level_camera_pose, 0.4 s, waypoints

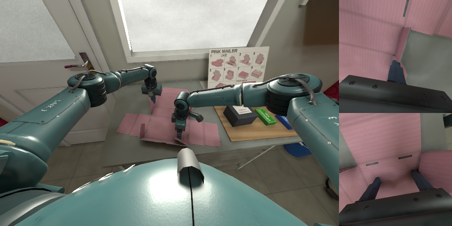R 55 521 341, 0 100 0, -13 0 -99, 84. L -101 496 541, 1 100 5, -99 0 15, 0. Base. Head 7 49. Camera 536, 0 75 66, 100 0 0
R514630335500600500487500401084 L475624385501600505401500515000 B500500500 E500500

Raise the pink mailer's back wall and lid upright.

R514635335500600500489500401084 L475624385502600509401500515000 E501500
